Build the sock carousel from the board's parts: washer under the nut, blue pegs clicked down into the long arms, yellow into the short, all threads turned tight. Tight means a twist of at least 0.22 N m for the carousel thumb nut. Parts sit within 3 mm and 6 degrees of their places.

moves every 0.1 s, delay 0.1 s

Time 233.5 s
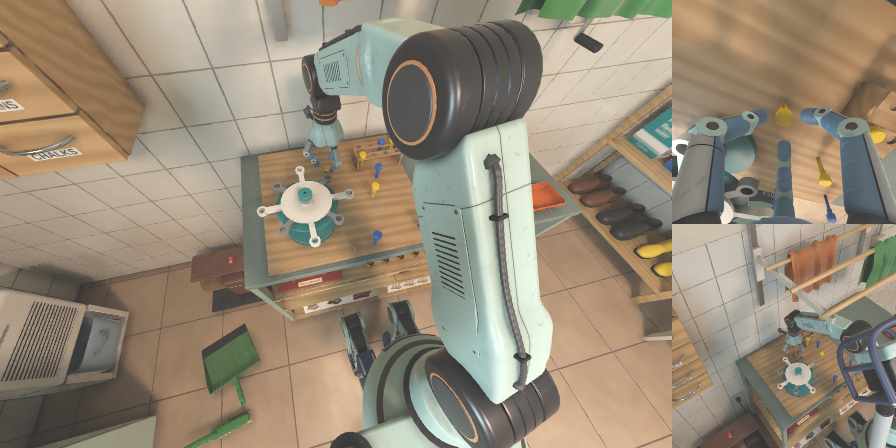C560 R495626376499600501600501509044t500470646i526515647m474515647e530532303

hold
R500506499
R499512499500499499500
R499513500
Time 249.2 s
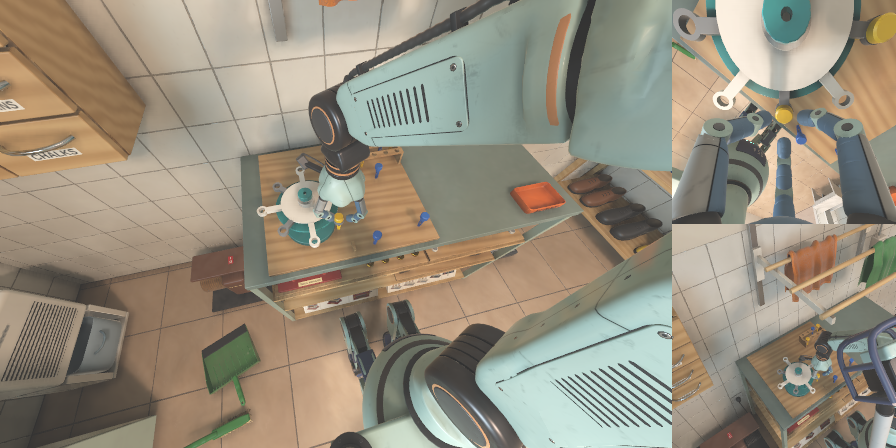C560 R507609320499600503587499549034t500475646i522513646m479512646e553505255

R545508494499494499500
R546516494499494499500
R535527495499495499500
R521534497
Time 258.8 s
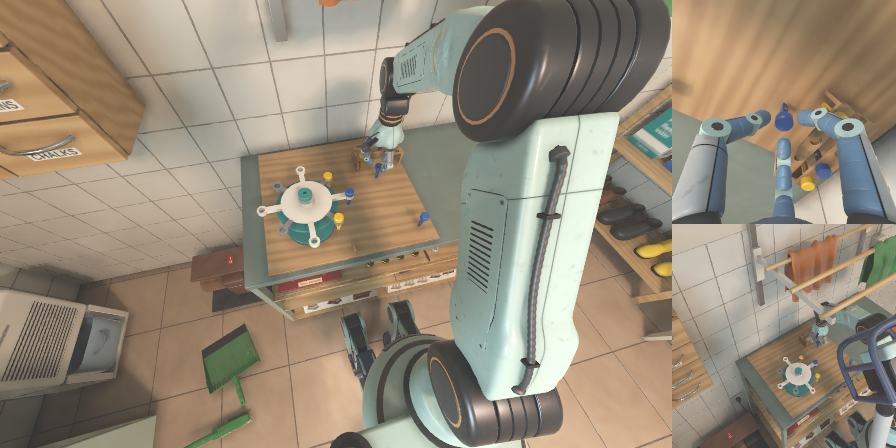C560 R536630379500600501473499596035t500474646i522513646m478513646e545528302

R500505499
hold
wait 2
Rt500505500i497498500m503498500
hold
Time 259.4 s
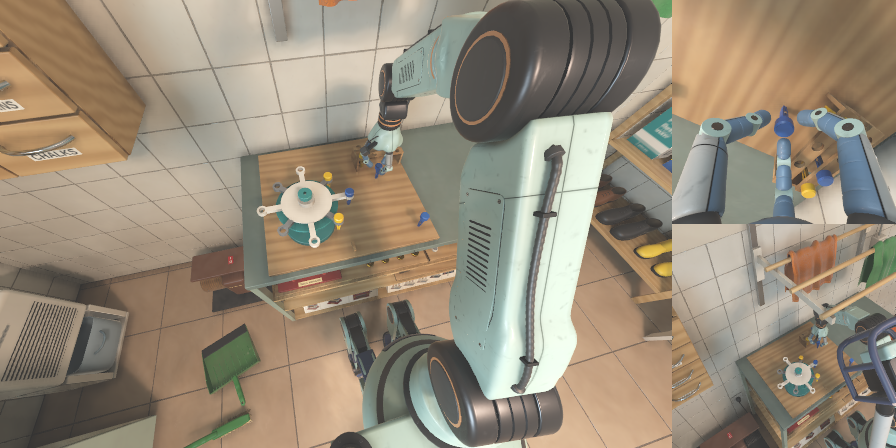C560 R536631379500600502473498596035t500474646i522513646m478513646e545528302

Rt500505500i497498500
Rt500505500i497498500m503498500
Rt500504500i497498500m503498500
Rt500505500i497498500m503498500
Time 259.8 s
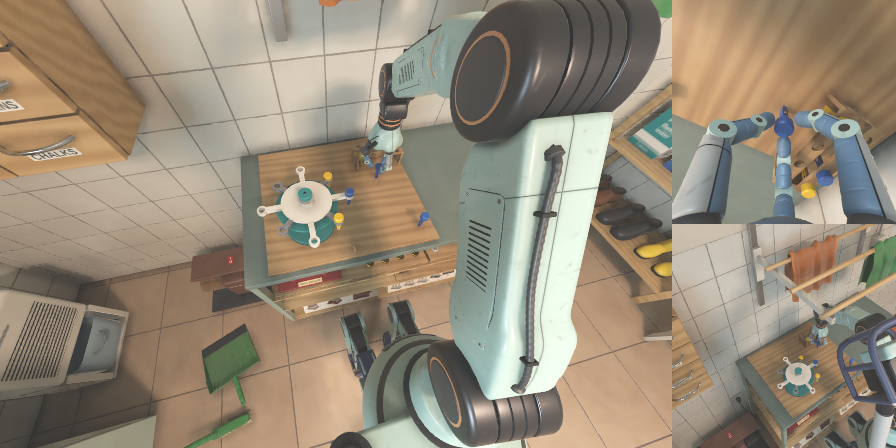C560 R536631379500600502473498596025t500481646i519511646m481510646e545528302

Rt500505500i497498500m503498500
Rt500499500i499499500m500501500
Rt500502498i496498498m504498498
Rt500506497i492496496m508496496
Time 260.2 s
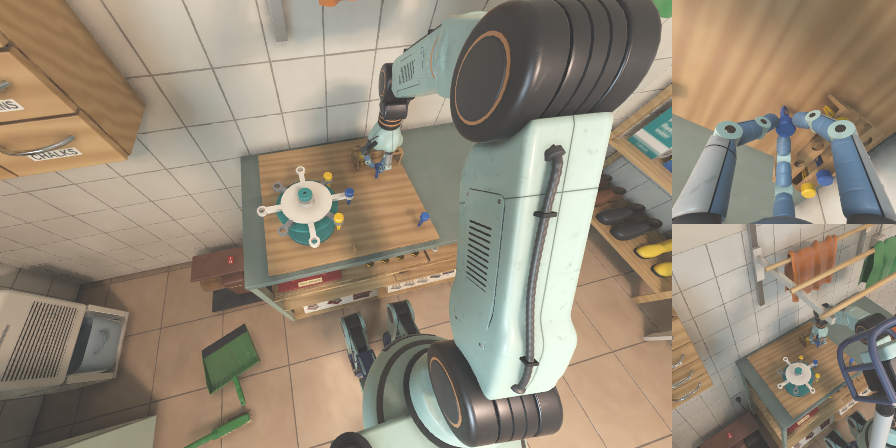C560 R536631379500600502473498596022t500483647i517510647m483510647e545528302

Rt500508496i490495495m510494495
hold
hold
hold
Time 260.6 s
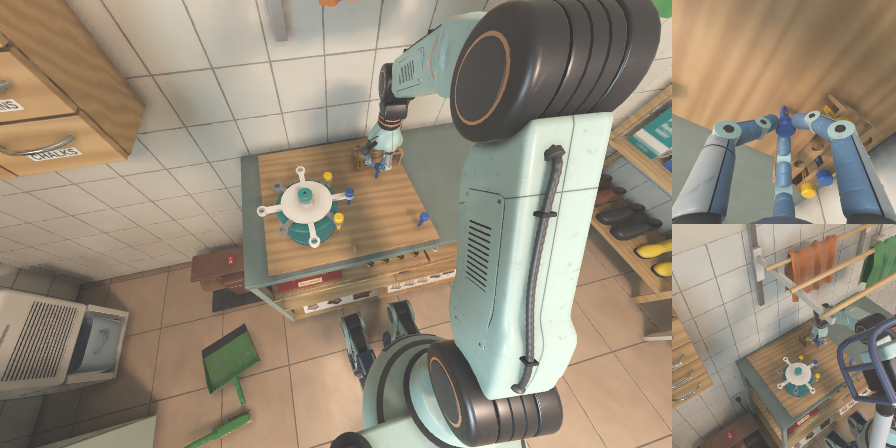C560 R536631379500600502473498596019t500485646i516510646m484509646e545528302

R499496500
R497489499500499500500
R486482496500493500500
R470476492500485500500
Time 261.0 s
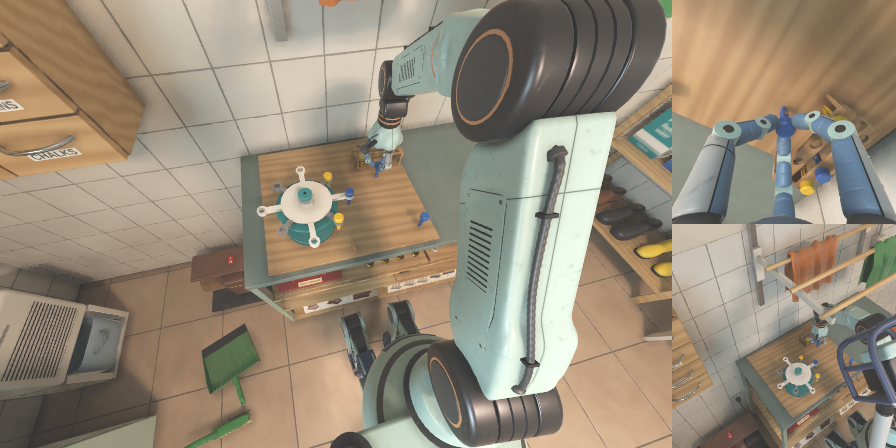C560 R535628378500600502471498596019t500485646i516510646m484509646e544526300

R457472489500479500500
R450472487500476500500
R448473486500475500500
R446473486500474500500
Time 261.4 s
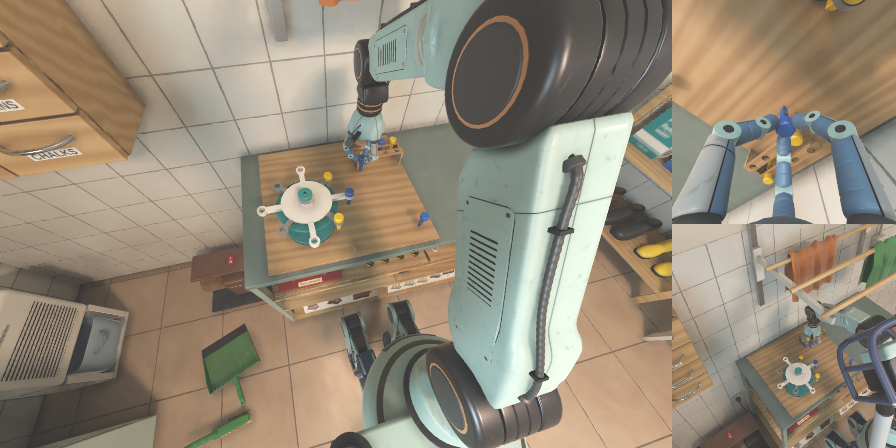C560 R516616373500600502442498581019t500485646i516510646m484509646e539523294

R446473486499474500500
R448474486499475500500
R448474486500475501500
R450476487500476501500
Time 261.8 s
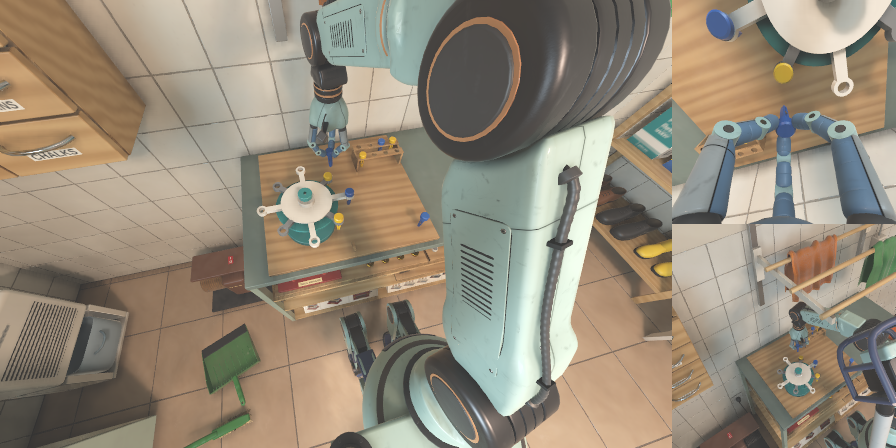C560 R493604367500600502415499553019t500485646i516510646m484509646e531522291

R460482489499481500500
R473490493499487500500
R486497496500492501500
R494499499
